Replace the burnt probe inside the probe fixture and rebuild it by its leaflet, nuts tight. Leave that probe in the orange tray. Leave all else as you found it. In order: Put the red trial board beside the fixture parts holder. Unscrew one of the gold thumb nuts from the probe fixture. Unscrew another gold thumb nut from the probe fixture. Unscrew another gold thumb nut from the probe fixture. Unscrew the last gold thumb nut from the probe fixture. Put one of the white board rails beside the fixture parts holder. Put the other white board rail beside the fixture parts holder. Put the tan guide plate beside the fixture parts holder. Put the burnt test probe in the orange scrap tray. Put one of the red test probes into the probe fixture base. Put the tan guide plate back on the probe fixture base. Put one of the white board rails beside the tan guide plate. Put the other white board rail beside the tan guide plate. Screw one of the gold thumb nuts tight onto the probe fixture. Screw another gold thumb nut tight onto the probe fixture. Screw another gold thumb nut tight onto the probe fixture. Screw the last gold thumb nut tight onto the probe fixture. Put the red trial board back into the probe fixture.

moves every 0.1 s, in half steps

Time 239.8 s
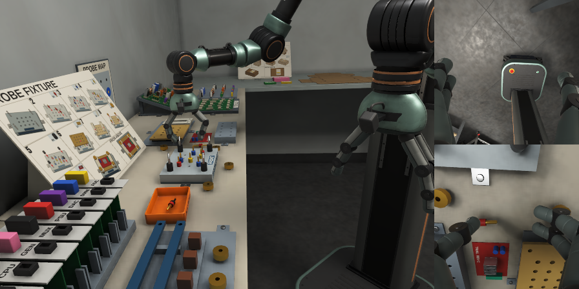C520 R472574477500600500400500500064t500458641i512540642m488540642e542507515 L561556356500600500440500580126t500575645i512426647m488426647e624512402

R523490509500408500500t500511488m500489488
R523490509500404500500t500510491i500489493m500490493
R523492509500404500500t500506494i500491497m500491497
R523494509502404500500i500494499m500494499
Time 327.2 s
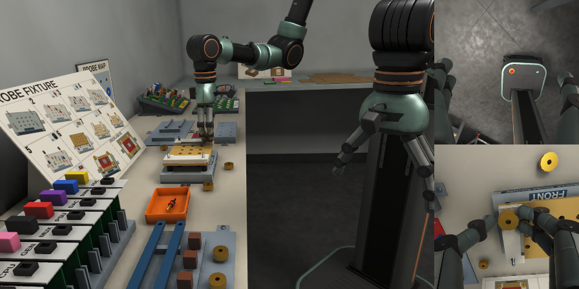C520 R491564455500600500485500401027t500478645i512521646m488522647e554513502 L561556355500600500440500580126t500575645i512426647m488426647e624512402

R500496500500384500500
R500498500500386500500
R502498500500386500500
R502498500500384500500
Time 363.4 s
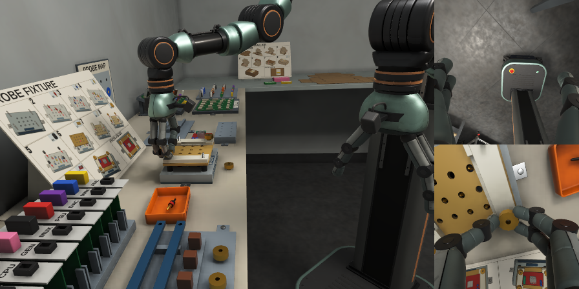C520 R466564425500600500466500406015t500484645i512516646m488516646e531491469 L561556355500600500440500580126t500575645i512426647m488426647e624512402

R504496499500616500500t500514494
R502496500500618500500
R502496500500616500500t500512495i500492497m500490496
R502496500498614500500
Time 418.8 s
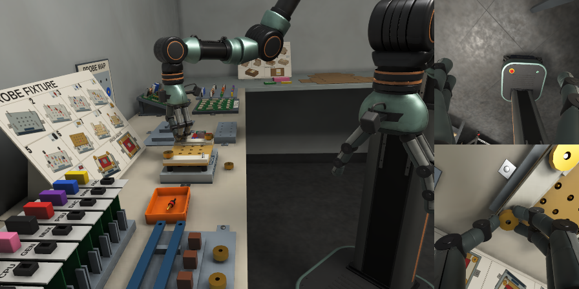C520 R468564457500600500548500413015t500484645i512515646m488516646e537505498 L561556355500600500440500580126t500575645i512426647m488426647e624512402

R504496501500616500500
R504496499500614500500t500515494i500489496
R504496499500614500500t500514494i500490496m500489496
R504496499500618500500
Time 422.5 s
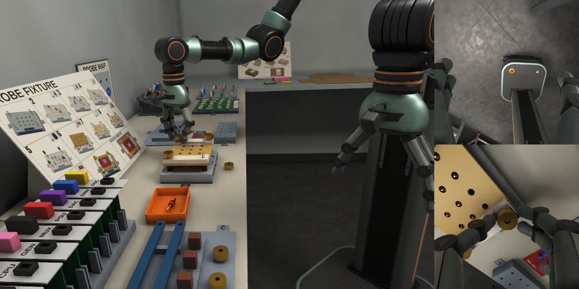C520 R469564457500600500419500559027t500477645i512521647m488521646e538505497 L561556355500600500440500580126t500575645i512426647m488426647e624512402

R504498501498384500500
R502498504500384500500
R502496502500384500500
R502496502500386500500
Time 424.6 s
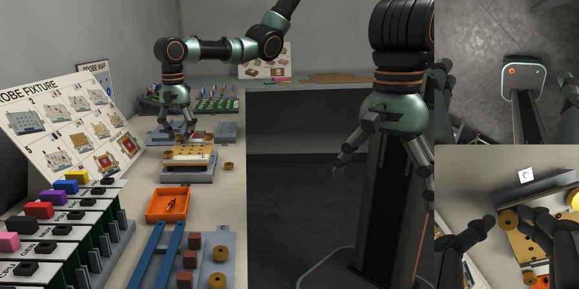C520 R468564457500600500593500464026t500478645i512521647m488521646e537505498 L561556355500600500440500580126t500575645i512426647m488426647e624512402

Rt500505500m500496500
Rt500505500i500496500m500495500
R502498500500504500500t500503499i500497499m500498500
R502498502500526500500t500510495i500491496m500493497
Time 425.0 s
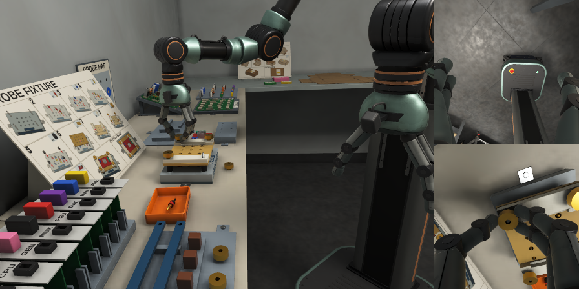C520 R468564457500600500593500463019t500481646i512517647m488517647e537505498 L561556355500600500440500580126t500575645i512426647m488426647e624512402

R502498502500552500500t500516492i500486494m500489495
R502498502500582500500i500487495
R504496501500604500500t500516494i500487495m500489496
R504496501500614502500t500515494
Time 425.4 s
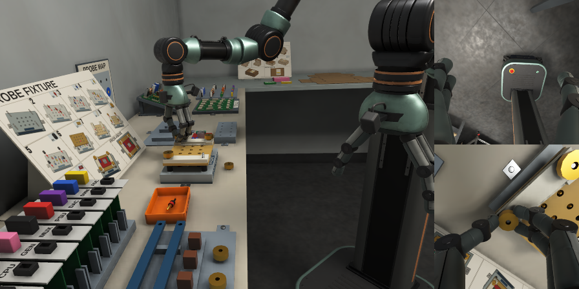C520 R468564457500600500560500420016t500483644i512516646m488516646e537505498 L561556355500600500440500580126t500575645i512426647m488426647e624512402

R504496501500614500500
R504496499500616500500
R504496499500616500500
R504496499500616500500
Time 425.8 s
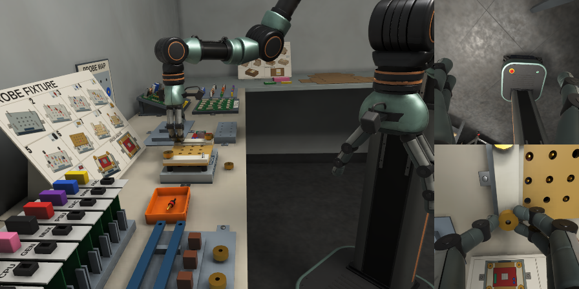C520 R469565457500600500490500400016t500483645i512516646m488516646e538505498 L561556355500600500440500580126t500575645i512426647m488426647e624512402

R504496499500614500500
R502496500500614500500
R502496500500616500500
R502496500500618500500
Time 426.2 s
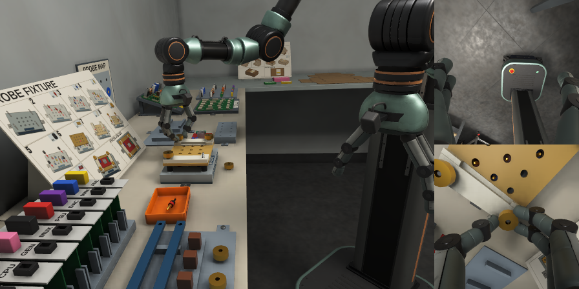C520 R469565457500600500413500451016t500483645i512516646m488516646e538505498 L561556355500600500440500580126t500575645i512426647m488426647e624512402

R502496500500614500500
R502496500500614500500
R502496500500616500500
R502496500500614500500
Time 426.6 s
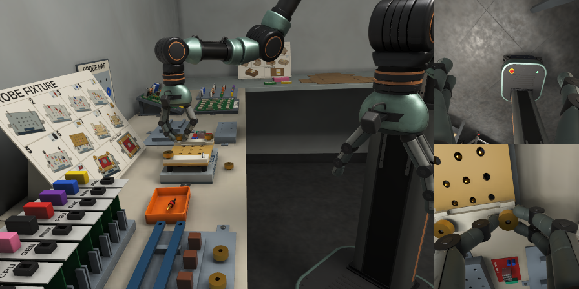C520 R469565457500600500402500521016t500483645i512516646m488516646e538505498 L561556355500600500440500580126t500575645i512426647m488426647e624512402

R502496500500618500500
R502496500500614500500t500517493i500487495m500488495
R502496502500600500500t500518492i500488495m500485494
R504496501500582500500t500520491i500487495m500483493
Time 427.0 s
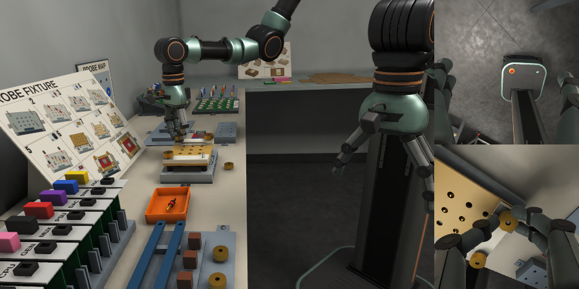C520 R468564456500600500456500590014t500484645i512513646m488517646e538505497 L561556355500600500440500580126t500575645i512426647m488426647e624512402

R504496503500548500500t500521490i500487495m500482493
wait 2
Rt500520491i500488495m500483493
Rt500510496i500494498m500491497
Rt500499500i500501500m500500501
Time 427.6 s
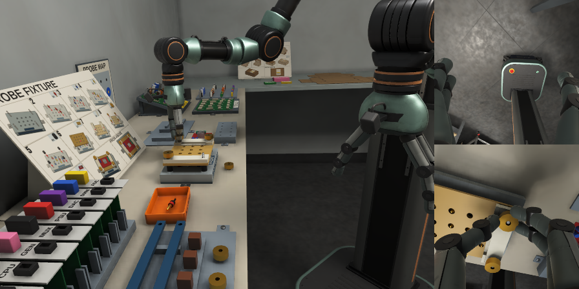C520 R468564456500600499476500597014t500483645i512513646m488517646e538505497 L561556355500600500440500580126t500575645i512426647m488426647e624512402

Rt500498500i500502500m500502500
R506494501t500498500i500503500m500503500
R506482501t500497500i500503500m500504500
R506468499500496500500t500495500i500508500m500505500
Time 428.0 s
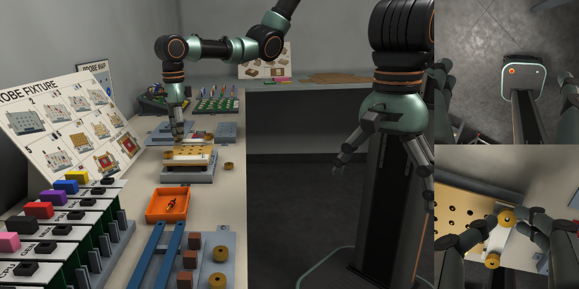C520 R469562457500600500476500597022t500480645i512517646m488520646e538505498 L561556355500600500440500580126t500575645i512426647m488426647e624512402

R519460492500468500500t500495500i500509500
R534460482502436500500i500507500m500503500
R547478474502410500500
R555496469500396500500
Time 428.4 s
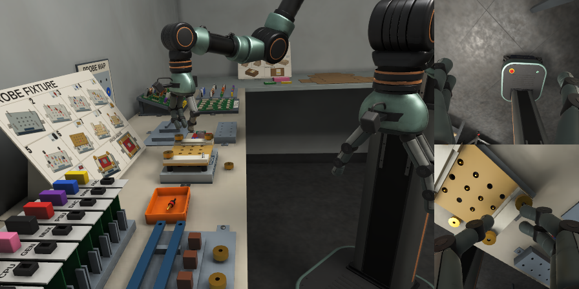C520 R476556452500600500432500573031t500475645i512524646m488523646e541507497 L561556355500600500440500580126t500575645i512426647m488426647e624512402

R557506469500392500500
R559508470500388500500
R557510471500388500500
R557512469500386500500
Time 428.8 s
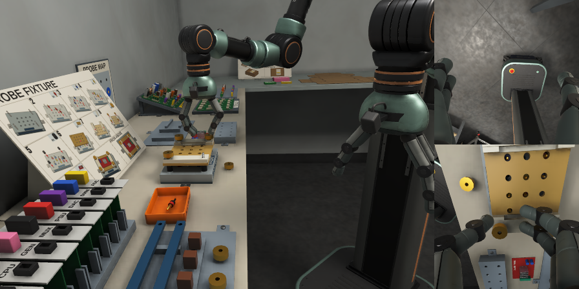C520 R488559446499600500400499500032t500475645i512524646m488524646e551511493 L561556355500600500440500580126t500575645i512426647m488426647e624512402

R557512469500388500500
R558514468502386500500
R557522471502386500500
R553532473500392500500
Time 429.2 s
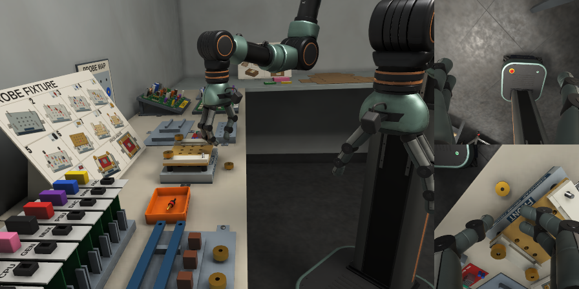C520 R500563439500600500432500426032t500475645i512524646m488524646e562514487 L561556355500600500440500580126t500575645i512426647m488426647e624512402

R540544479500418500500
R529552486500448500500
R513534494500476500500
hold
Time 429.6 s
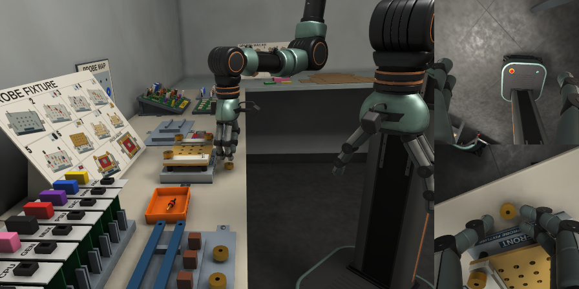C520 R504572436500600500461500408032t500475645i512524646m488524646e568515485 L561556355500600500440500580126t500575645i512426647m488426647e624512402

hold
hold
R498530502
R497558504
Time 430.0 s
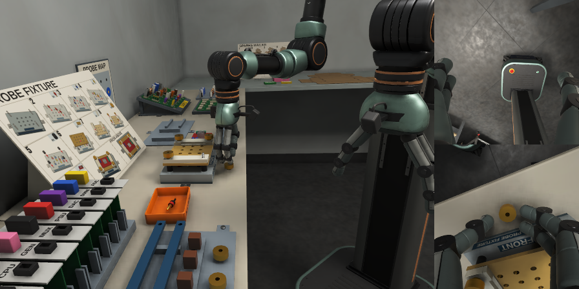C520 R504576437500600500461500408032t500475645i512524646m488524646e567515485 L561556355500600500440500580126t500575645i512426647m488426647e624512402

R499544504
R500514502
hold
hold
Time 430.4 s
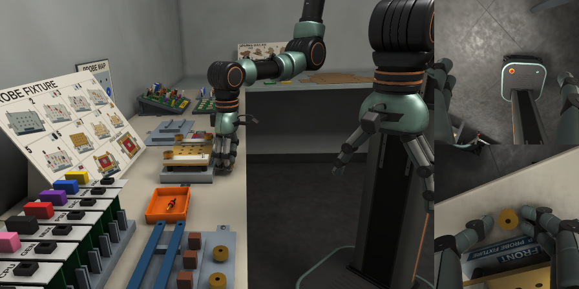C520 R504580437500600500461500408032t500475645i512524646m488524646e567515486 L561556355500600500440500580126t500575645i512426647m488426647e624512402

Rt500503500i500497500m500496500
Rt500510500i500490500m500495500
hold
Rt500504500i500496500m500495500
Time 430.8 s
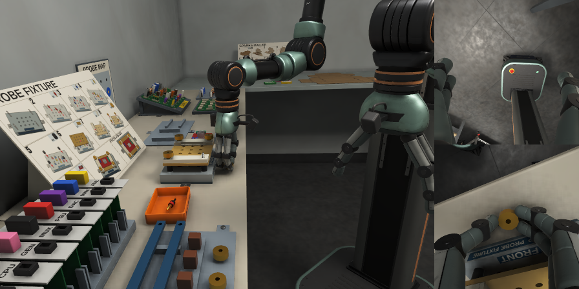C520 R504580437500600500461500408019t500483645i512518647m488519646e567515486 L561556355500600500440500580126t500575645i512426647m488426647e624512402

Rt500499500i500501500m500495500
Ri500501500m500495500
R502500500t500506498i500495499m500498499
R502496500t500512496i500491498m500496498
